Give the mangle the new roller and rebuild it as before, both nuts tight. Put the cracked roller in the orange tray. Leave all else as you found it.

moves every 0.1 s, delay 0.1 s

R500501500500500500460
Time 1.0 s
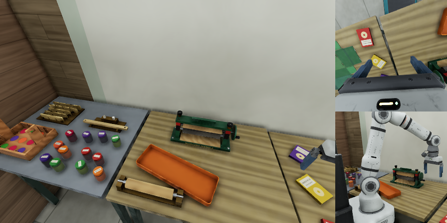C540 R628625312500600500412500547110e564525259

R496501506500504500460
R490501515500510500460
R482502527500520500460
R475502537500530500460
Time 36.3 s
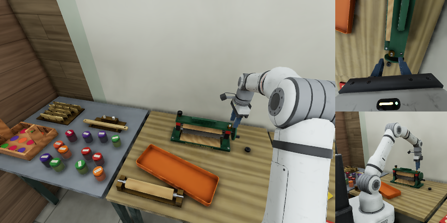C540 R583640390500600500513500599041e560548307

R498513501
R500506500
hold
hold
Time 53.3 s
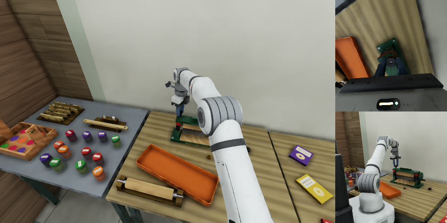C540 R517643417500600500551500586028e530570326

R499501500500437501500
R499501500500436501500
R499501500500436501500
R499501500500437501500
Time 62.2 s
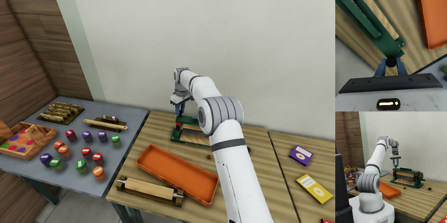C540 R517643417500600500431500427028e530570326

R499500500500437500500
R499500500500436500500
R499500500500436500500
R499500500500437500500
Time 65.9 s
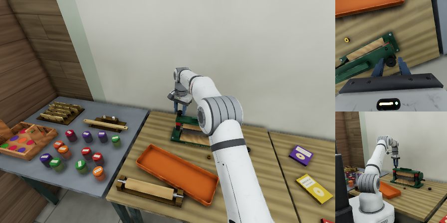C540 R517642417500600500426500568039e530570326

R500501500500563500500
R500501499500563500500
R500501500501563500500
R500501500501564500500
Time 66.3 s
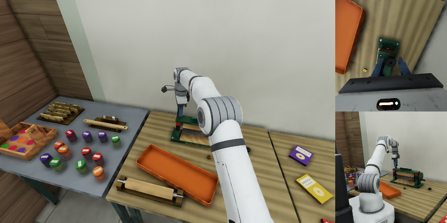C540 R517642417500600499507501600039e530570326

R500500500500564499500
R500501500500563500500
R500501500500550500500
R501500499500526500500
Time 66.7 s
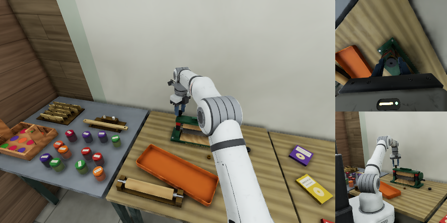C540 R517642417500600500582500557039e530570326

R500501499
hold
R500501500500500500500
hold
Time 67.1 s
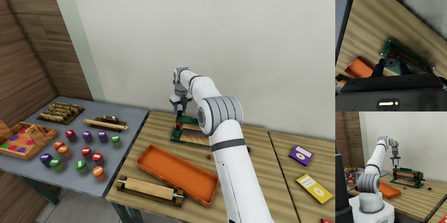C540 R517642417500600500593500537039e530570326

hold
R500501500500500500479
hold
hold
hold
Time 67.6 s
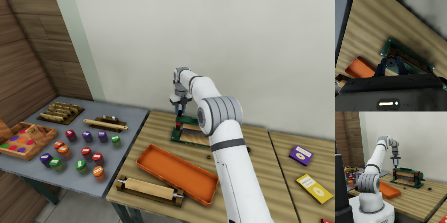C540 R517642417500600500593500536029e530570326

hold
hold
R500501499500486500500
R500501499500463500500
R500500499500445500500
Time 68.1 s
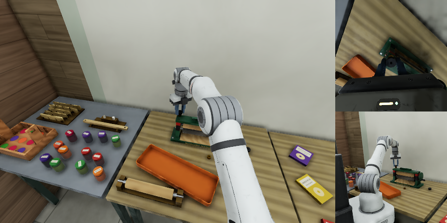C540 R517642417500600500588500548028e530570326

R500500499500438500500
R500500499500436500500
R500500500500436500500
R500500500500437500500
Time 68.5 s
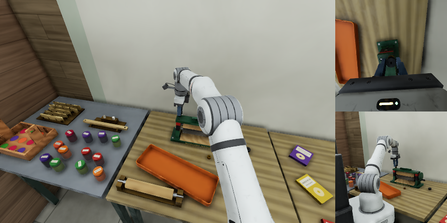C540 R517642417500600500519500598028e530570326

R500500500499437501500
R500500500499437501500
R500500500500436500500
R500500500500436500500
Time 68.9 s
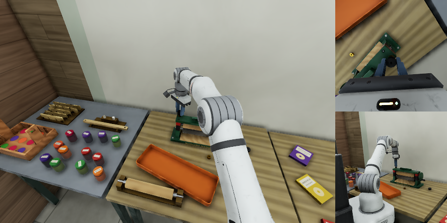C540 R517642417500600500436500577028e530570326

R500499500499437500500
R500499500500437500500
R500499500500437500500
R500499500500436500500
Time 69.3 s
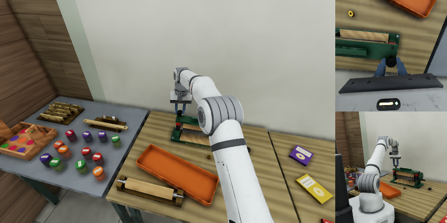C540 R517642417500600500400500497028e530570326

R500501500499436500500
R500501500499437500500
R500501500500437500500
R500500500500437501500
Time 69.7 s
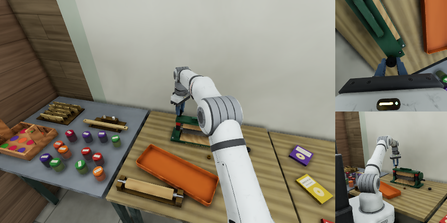C540 R517642417500600500440500420028e530570326

R499500499500437501500
R500501500500437500500
R500501500500436500500
R500501500500436500500
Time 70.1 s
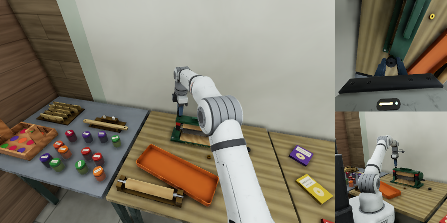C540 R517642417500600500524500403028e530570326

R500500500500437501500
R500500499500437501500
R500500499500437500500
R500501500500450500500
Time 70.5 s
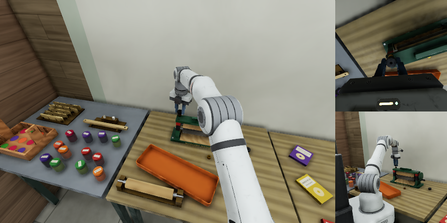C540 R517641417500600500591500459028e530570326

R500501500500474500500
R500501500500492500500
hold
hold
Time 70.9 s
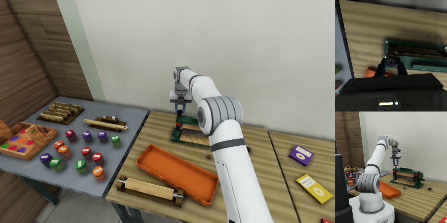C540 R517641417500600500600500492028e530570326

R500491499
R498483498500502500500
R489483493500509500500
R478492486500518500500
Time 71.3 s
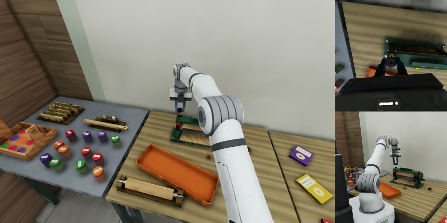C540 R517637417500600500599500490028e530569326

R466505479500531500500
R460519475500542500500
R464535478500550500500
R473547484500554500500
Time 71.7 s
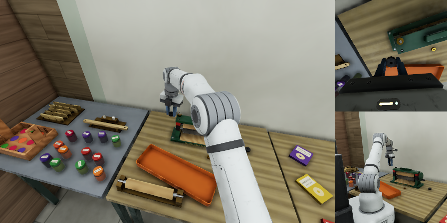C540 R503641409500600500584500445028e525564321

R482554489500555500500
R487556492500555500500
R492558494500552500500
R495557496500548500500
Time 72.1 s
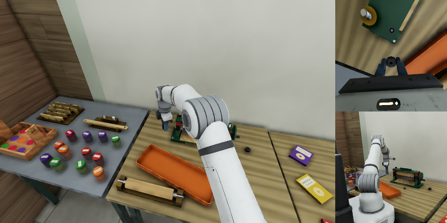C540 R495662405500600500521500402028e519567322

R498551498500537500500
R499541500501525500500
R500527500501512500500
R500515499
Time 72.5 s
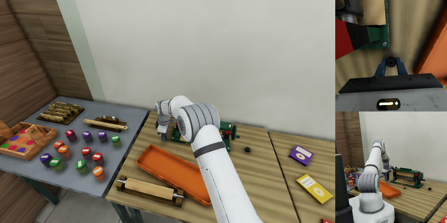C540 R494682404500600500475500403028e517576327

R500506499
R500503500500500500500
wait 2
R500502500500500500513
hold
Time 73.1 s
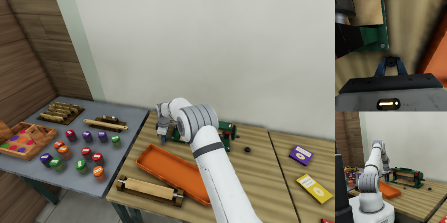C540 R494684404500600500474500404028e517578328

hold
hold
hold
hold
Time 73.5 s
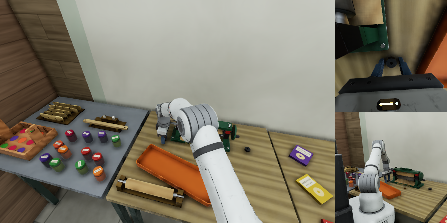C540 R494684404500600500474500404041e517578328

R500495500
R500485500
R500472500500509500500
R500461500500525500500
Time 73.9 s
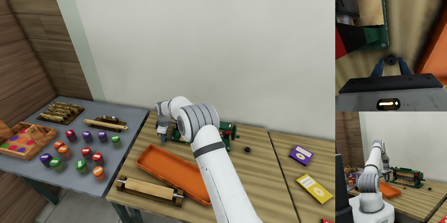C540 R494680404500600500473500404041e517577327

R501456500500540500500
R501456501500548500500
R502459501500551500500
R503461502500553499500
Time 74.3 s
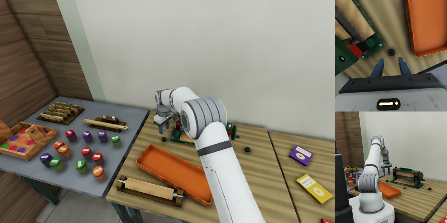C540 R495662404500600500425500434041e518568323

R504463502499553500500
R504465503500553500500
R505467504500553500500
R507467504500553500500
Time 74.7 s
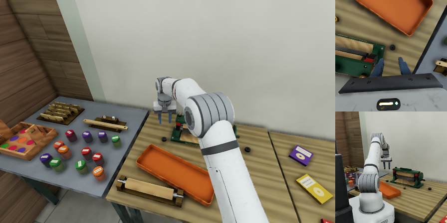C540 R496647405500600500400500502041e520563319

R510468506500552500500
R514470508500552500500
R519478511500553500500
R525488515500553500500
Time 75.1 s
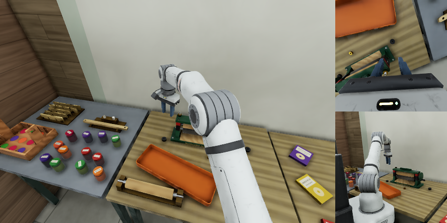C540 R501633408500600500428500569041e523561318

R530502518500553500500
R531516519500552500500
R527527517500548500500
R520533512500540499500
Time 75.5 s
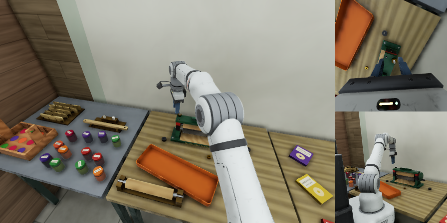C540 R513635415500600500494500600041e528565323

R511531507500527499500
R504522502500513500500
R501512500
hold
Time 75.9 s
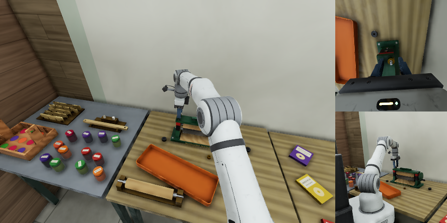C540 R517646417500600499527501596041e530571327

hold
hold
R500501499
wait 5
R500501500500500500469
hold
hold
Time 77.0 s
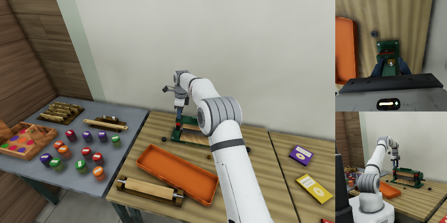C540 R517646417500600500526500596041e530571327

hold
hold
hold
hold
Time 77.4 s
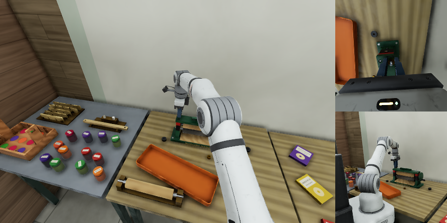C540 R517646417500600500526500596019e530571327

hold
R500495500
R500484500
R500473499
R499467497
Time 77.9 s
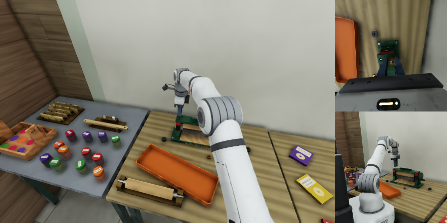C540 R517642417500600500526500596019e530571326

R497474489
R493490478
R491510468
R489527462
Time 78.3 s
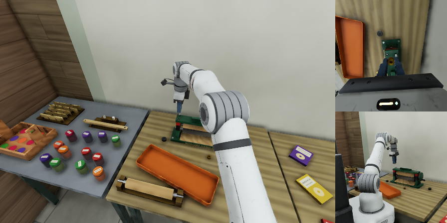C540 R515634411500600500526500596019e530564322

R489539460
R489544461
R490547465
R491550470
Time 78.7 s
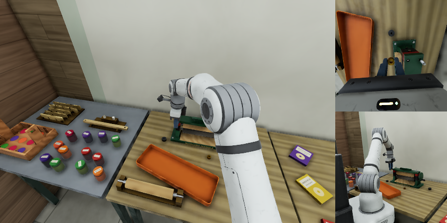C540 R510650396500600500527500596019e528554314

R493553475
R494555480
R496552486
R498546493
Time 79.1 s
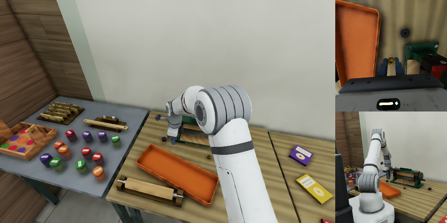C540 R507671386500600499526501596019e525556314

R500534497
R500521499
R500510500
hold
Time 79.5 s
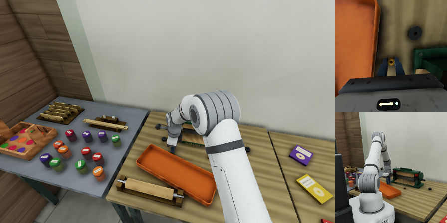C540 R507683385500600500527500596019e523562319

hold
hold
R500501500500500500518
R500501500
hold
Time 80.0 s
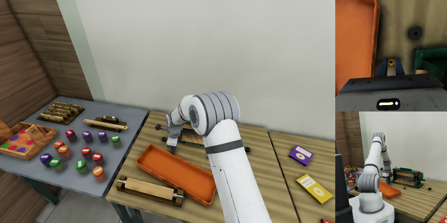C540 R507684385500600500527500596019e523562319

hold
hold
hold
R500499500
R500489500
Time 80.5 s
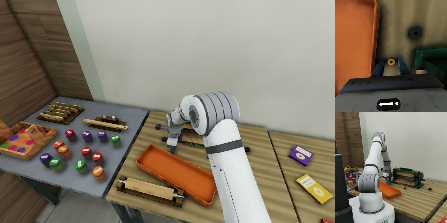C540 R507684385500600500527500596037e523562319

R501477500
R503462501
R506452503
R511447507
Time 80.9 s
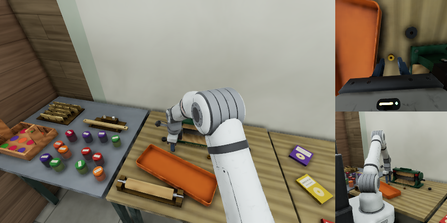C540 R507675385500600500527500596037e524558316

R517448509
R523452513
R529456516
R535462519
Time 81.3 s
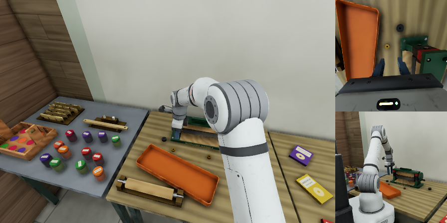C540 R514653389500600500526500596037e529550309

R540467521
R544473523
R545479524
R543491523
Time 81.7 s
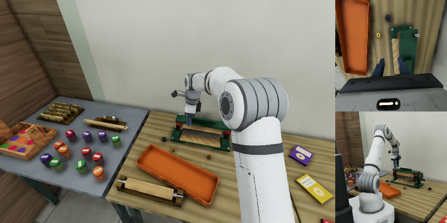C540 R530639396500600500526500596037e537549310

R538503521
R525519514
R513529507
R504527501
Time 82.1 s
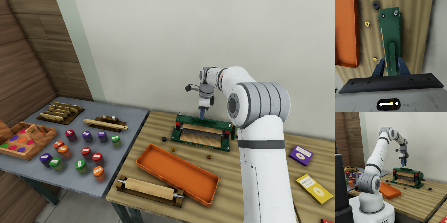C540 R545638404500600499527501596037e544554315

R501518500
hold
R499503500
hold
